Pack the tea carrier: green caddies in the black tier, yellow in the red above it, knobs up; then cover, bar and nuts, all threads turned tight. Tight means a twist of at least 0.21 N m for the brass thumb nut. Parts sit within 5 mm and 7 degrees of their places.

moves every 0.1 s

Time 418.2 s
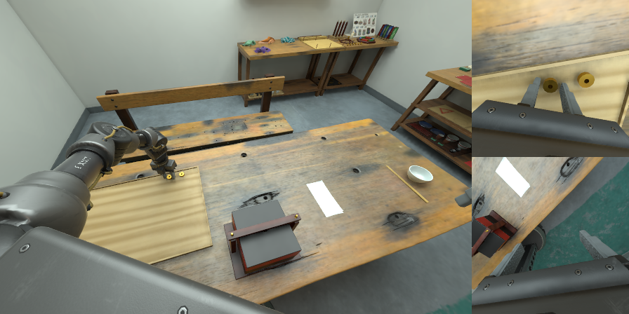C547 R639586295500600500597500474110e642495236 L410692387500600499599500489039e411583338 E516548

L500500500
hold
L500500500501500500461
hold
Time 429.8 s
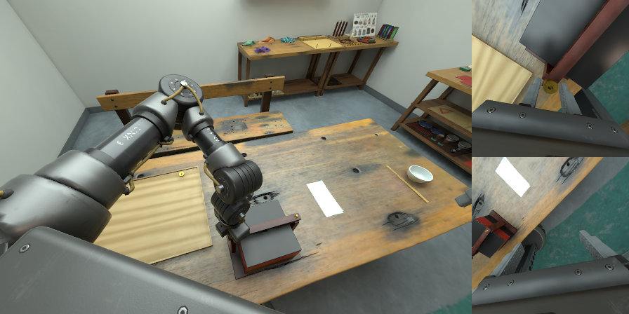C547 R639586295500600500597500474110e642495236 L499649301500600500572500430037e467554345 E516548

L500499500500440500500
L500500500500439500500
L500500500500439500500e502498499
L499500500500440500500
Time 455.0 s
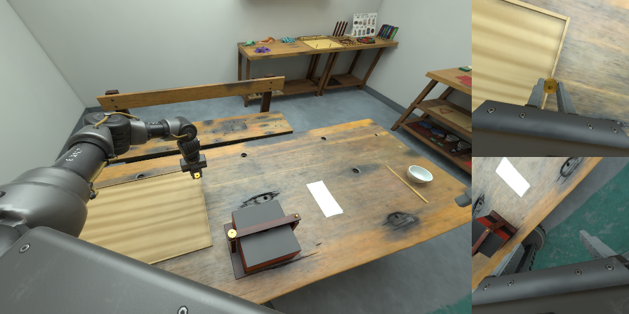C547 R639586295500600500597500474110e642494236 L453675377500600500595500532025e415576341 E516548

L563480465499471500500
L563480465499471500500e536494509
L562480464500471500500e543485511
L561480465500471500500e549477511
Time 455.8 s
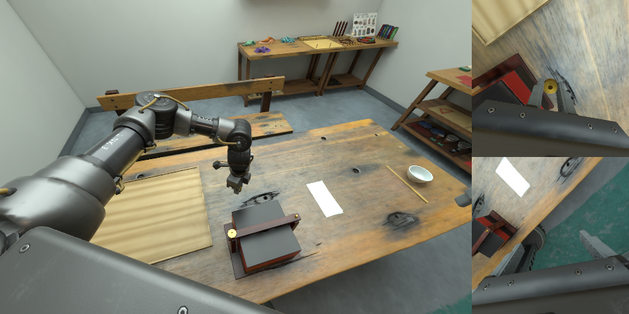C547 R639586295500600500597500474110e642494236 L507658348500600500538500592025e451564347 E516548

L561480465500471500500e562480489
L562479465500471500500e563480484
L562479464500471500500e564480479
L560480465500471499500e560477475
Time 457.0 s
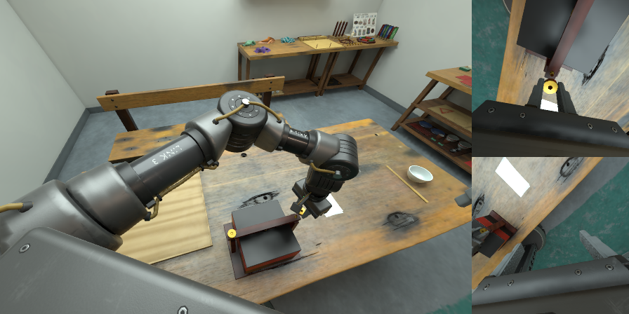C547 R639586295500600500597500474110e642494236 L559645319500600500455500589025e502554327 E516548

L500499500
hold
hold
L500500500
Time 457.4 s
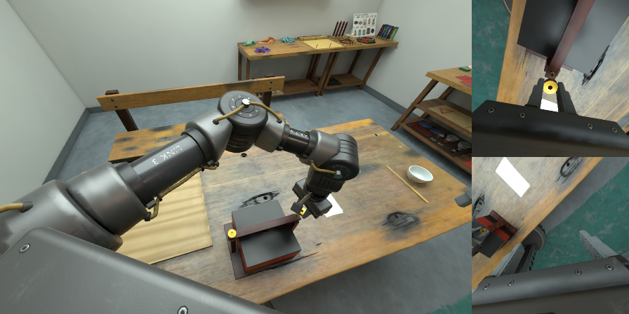C547 R639586295500600500597500474110e642494236 L559644319501600500455500589025e503554326 E516548

hold
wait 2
L498500500
L497501499
L495501498
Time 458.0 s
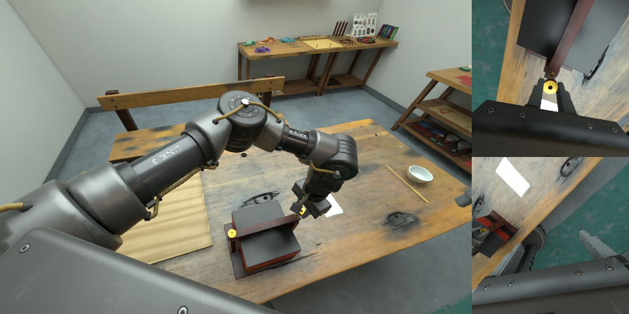C547 R639586295500600500597500474110e642495236 L559645319501600500455500589025e502554327 E516548

L494502497
L494502497
L495502497
L496502498
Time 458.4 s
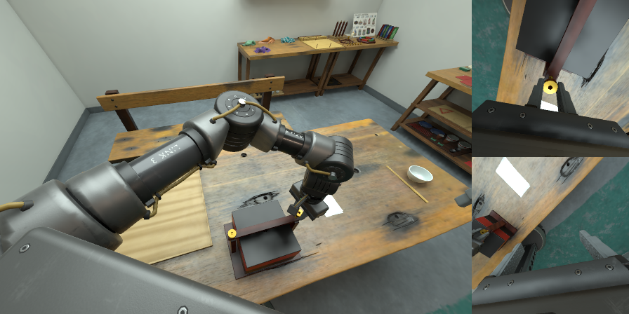C547 R639586295500600500597500474110e642494236 L557645318501600500455500589025e501555328 E516548

L497503499
L498504499
L499504499
L499505500
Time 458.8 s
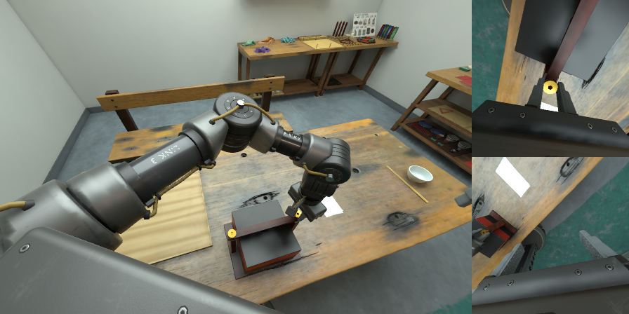C547 R639586295500600500597500474110e642494236 L556647317501600500455500589025e500556328 E516548

L500505500
L500506500
L500506500
L499505500
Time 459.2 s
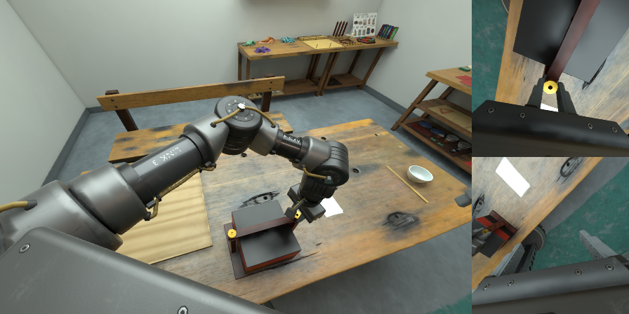C547 R639586295500600500597500474110e642495236 L556649317500600500455500589025e500558328 E516548

hold
hold
L500500500
hold
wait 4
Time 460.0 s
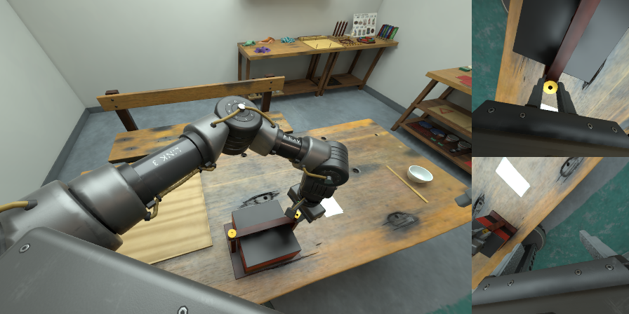C547 R639586295500600500597500474110e642495236 L556649317500600500455500589025e500558328 E516548

L499500500500504500500
L499500500500509500500
L499500500500519501500
L499500500500529501500
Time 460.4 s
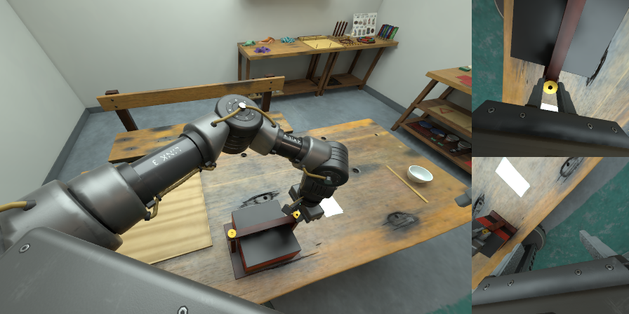C547 R639586295500600500597500474110e642495236 L556649317500600500472500596025e501557328 E516548

L500500500500543500500
L500500500500554500500e505483496
L500500500500560500500
L500500500500561500500e504488497
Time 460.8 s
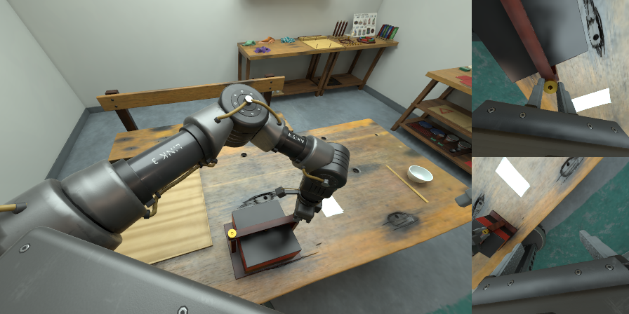C547 R639586295500600500597500474110e642494236 L556649317500600500545500589025e503551327 E516548

L500500499500561500500
L499500499500560500500e501497500
L499500499500560500500e500501501
L499500499500561500500e499503501
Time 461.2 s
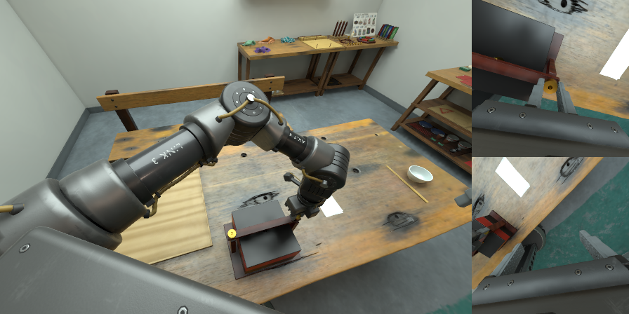C547 R639586295500600500597500474110e642495236 L556649317500600500597500525025e503549326 E516548

L499500499500561500500e500502501
L499500499500561500500e500502501
L499500499500560500500e500501500
L499500499500560500500e501498500
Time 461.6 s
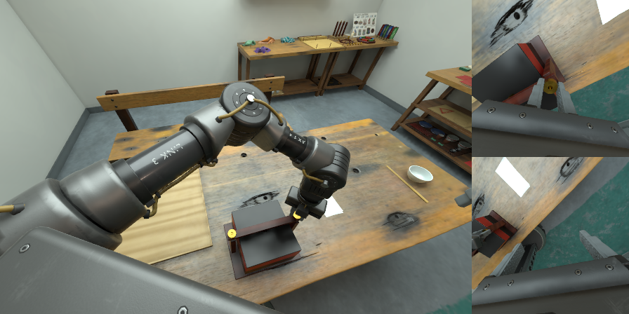C547 R639586295500600500597500474110e642494236 L556649317500600500582500443025e503550326 E516548

L499500499500561500500e500501500
L499500499500561500500e500501501
L499500499500561500500e500501499
L499500499500561500500e501499501
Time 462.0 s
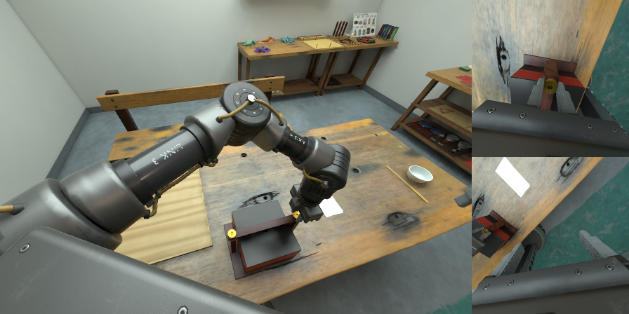C547 R639586295500600500597500474110e642495236 L556649317500600500512500401025e503550326 E516548

L499500500500561500500e500500501
L499500500500561500500e500499501
L499500500500561500500e500499501
L499500500500561500500e500500499
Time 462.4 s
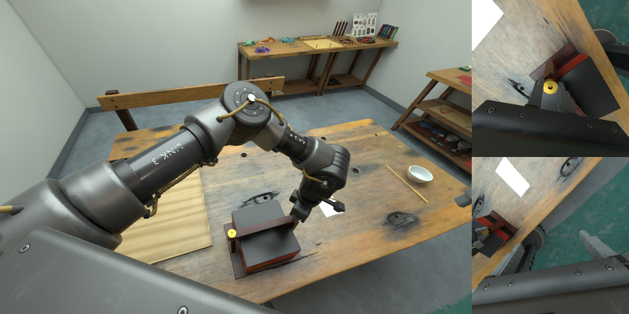C547 R639586295500600500597500474110e642495236 L556649317500600500432500426025e503549326 E516548

L499501500500561500500e501499498
L499501500500558500500e500500501
L499500500500550500500
L499501500500539500512
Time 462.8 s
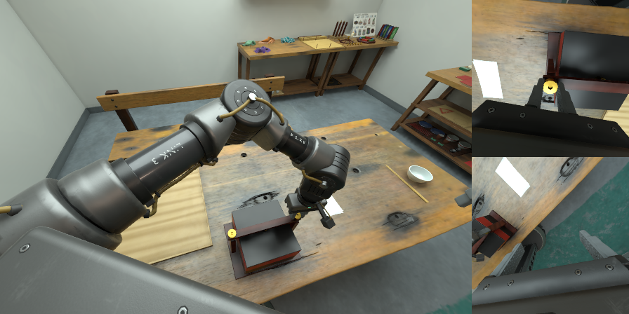C547 R639586295500600500597500474110e642494236 L556649317500600500401500486025e503548326 E516548

L499501500500522500500
hold
L500500500500501500500
L500499500500498500500
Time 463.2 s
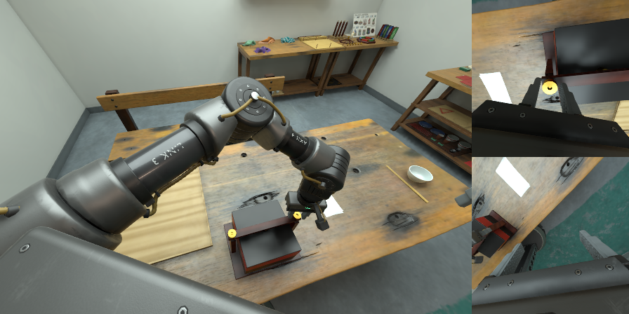C547 R639586295500600500597500474110e642494236 L556650317500600500400500506037e504547325 E516548

L500499500500487500500
L500500500500473500500
L500500500500458500500
L500500500500447500500
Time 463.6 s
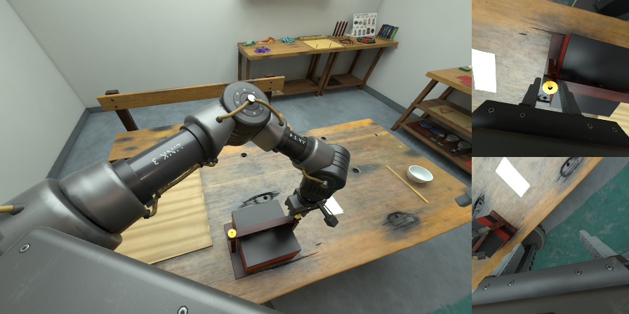C547 R639586295500600500597500474110e642494236 L556649317500600500407500463037e503550326 E516548

L499500500500442500500
L499500500500441500500
L500500501500440500500
L500500500500440500500e499509501
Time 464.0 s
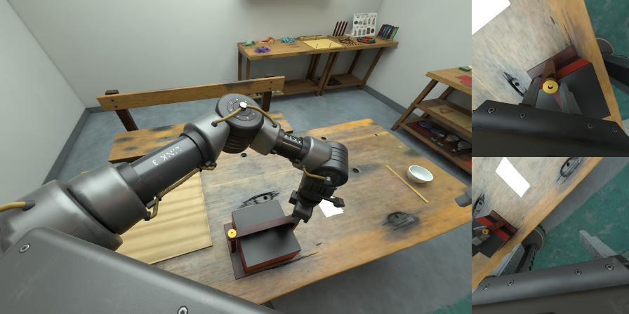C547 R639586295500600500597500474110e642494236 L556650317500600499465500406037e501556328 E516548

L500500499500440500500e500503500
L500500500501441500500e499502500
L500500499500440500500e501501500
L500500500500440500500e499501500
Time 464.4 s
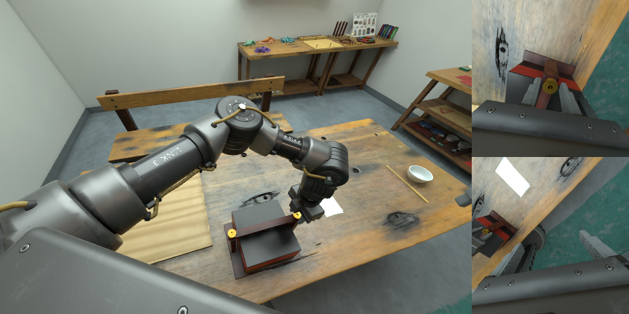C547 R639586295500600500597500474110e642495236 L556650317500600500546500411037e501558328 E516548

L500499500500440500500e499500500
L500500500500440500500e500501500
L500500500500440500500e500501500
L499500500500440500500e502498500
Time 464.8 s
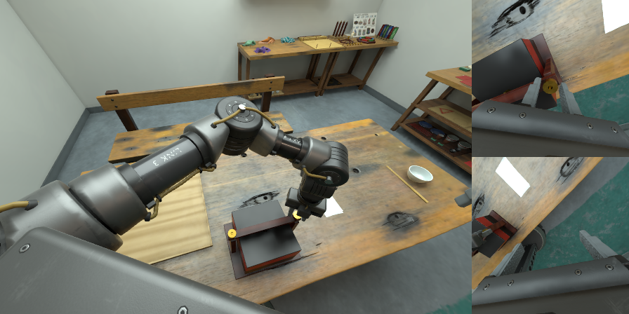C547 R639586295500600500597500474110e642495236 L556650317500600500597500475037e501558328 E516548

L499500500500440500500e501497500
L499500500500440500500e501499500
L500500499500440500500e502499499
L500500500500440500500e499502500
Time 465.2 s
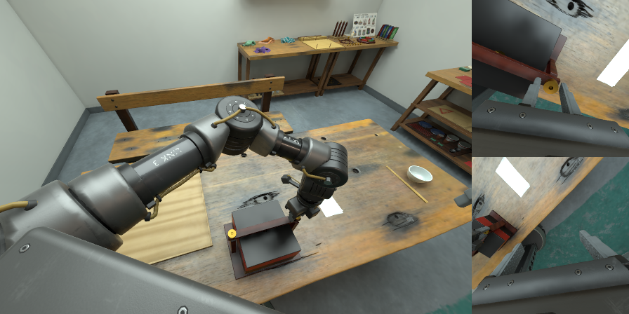C547 R639587295500600500597500474110e642495236 L556650317500600500583500556037e501558328 E516548

L500500500500440500500e500501500
L500500500500441500500e499501500
L500499500500440500500e499501500
L500499500500440500500e501499499
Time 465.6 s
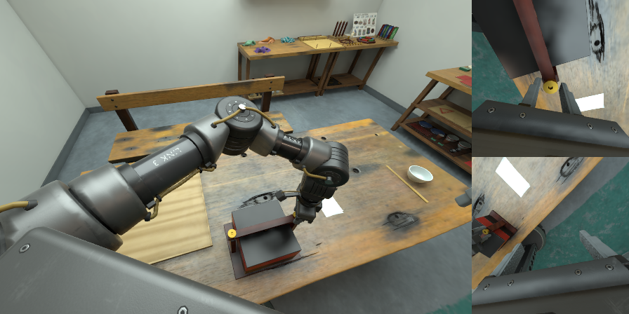C547 R639586295500600500597500474110e642494236 L556650317500600500514500599037e501558328 E516548

L499500500500441500500e502496499
L499500500500442500500e501499500
L500501499500450500500
L500500500500462500500
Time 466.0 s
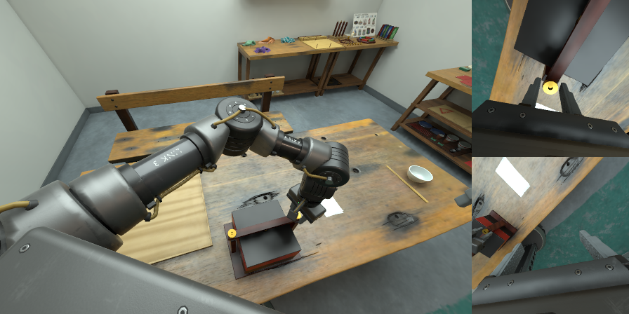C547 R639586295500600500597500474110e642495236 L556650317500600500449500586037e501558328 E516548

L500499500500479500500
L499500500500492500500
L499500500
hold
hold
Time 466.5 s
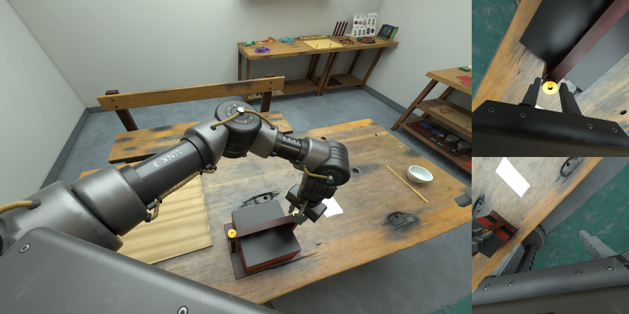C547 R639586295500600500597500474110e642494236 L556650317500600500433500574037e500560328 E516548

L500500500500500500463
hold
hold
hold
hold
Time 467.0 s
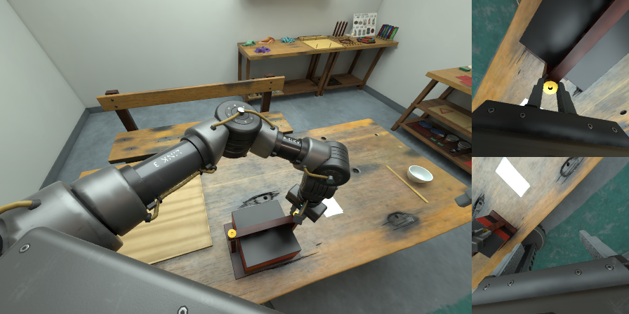C547 R639586295500600500597500474110e642495236 L556650317500600500433500574026e500560328 E516548

hold
L500500500500507500500
L500500500500519500500
L500500500500535500500e501488499
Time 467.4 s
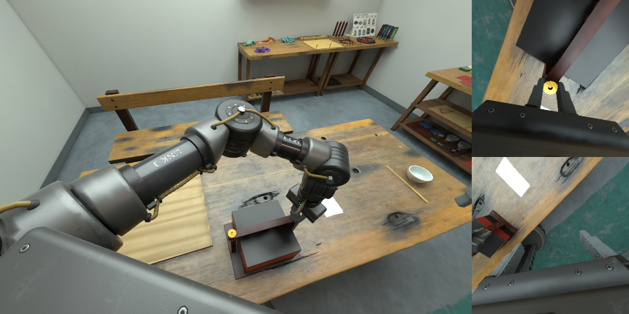C547 R639586295500600500597500474110e642495236 L556650317500600500447500585025e501559328 E516548

L500500500500548500500
L500500500500556500500
L500500500500559500500e505483497
L500500500500560500500
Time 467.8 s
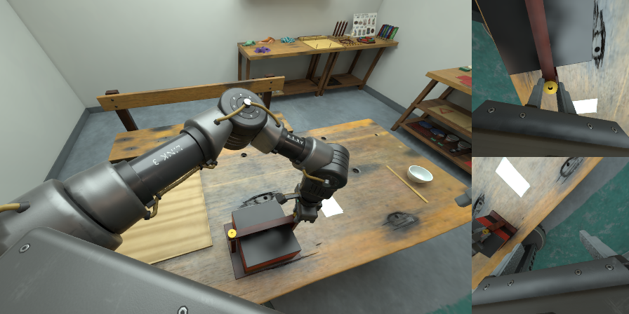C547 R639586295500600500597500474110e642495236 L556650317500600500522500598025e502553327 E516548

L500500500500559500500e503490498
L500500499500560500500e501496499
L500500499500559500500e501497500
L500500499500559500500e501498500
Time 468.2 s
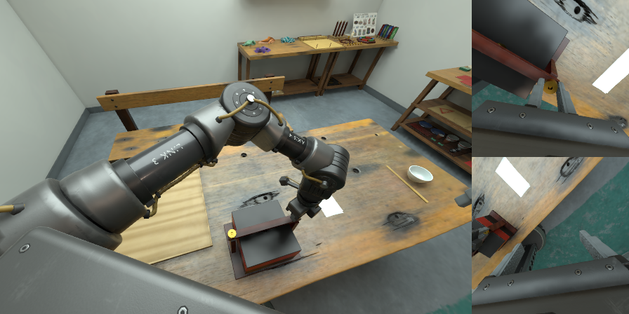C547 R639586295500600500597500474110e642495236 L556650317500600500587500550025e503550326 E516548

L499500499500559500500e500500501
L499500499500560500500e500499501
L499500499500560501500e502499499
L499500499500560501500e502501500
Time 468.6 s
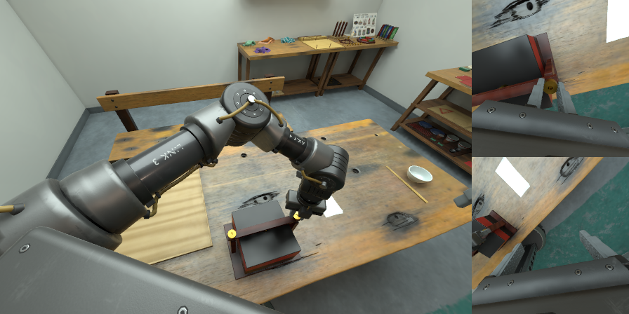C547 R639587295500600500597500474110e642495236 L556650317500600500595500469025e503550326 E516548

L499500499500560500500e500501501
L499500499500560500500e500501501
L499500499500560500500e500500501
L499500499500559500500e500500501
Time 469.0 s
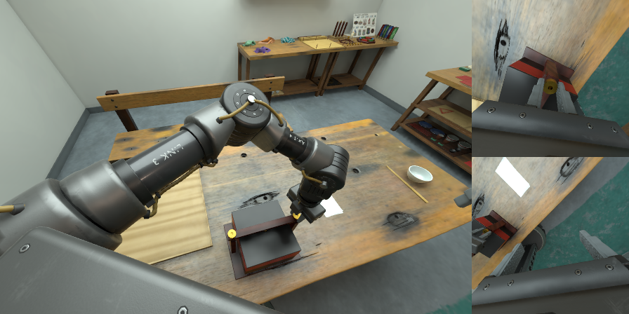C547 R639586295500600500597500474110e642494236 L556650317500600500540500408025e503550326 E516548

L499500499500560500500e500501501
L499500499500560500500e500501500
L499500500500559500500e500501501
L499500500500559500500e500500501
